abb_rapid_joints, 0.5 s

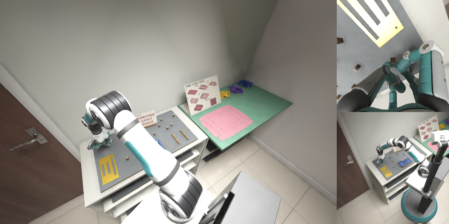R joints -7 45 87 0 47 26, 660 75 89, 0 0 -100, 94 -33 0, 29, tips 0 28 100, 25 -8 109, 8 9 146, -16 22 108, -10 -5 146. Torso joints 721. Base. Camera 1 128 854, 51 -53 -67, -72 -69 0
MoveAbsJ [-6.9,45.5,87.4,0.3,47.0,25.9], vmax, fine, tool0;
g_MoveTo 28.8;
Set_thumb [0.0,28.0,99.6];
Set_index [25.2,-8.4,108.8];
Set_middle [8.3,8.9,146.0];
Set_ring [-15.6,22.2,108.4];
Set_little [-10.0,-4.8,145.5];
Set_torso [721.4];
Set_base [0.0,0.0,0.0];

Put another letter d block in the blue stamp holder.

MoveAbsJ [0.4,34.9,104.4,2.2,41.4,-34.1], vmax, fine, tool0;
g_MoveTo 14.3;
Set_index [25.5,-7.8,109.4];
Set_middle [1.1,2.9,141.2];
Set_ring [-16.0,21.9,108.8];
Set_little [-1.9,-0.3,140.1];
Set_base [-0.1,0.1,0.0];
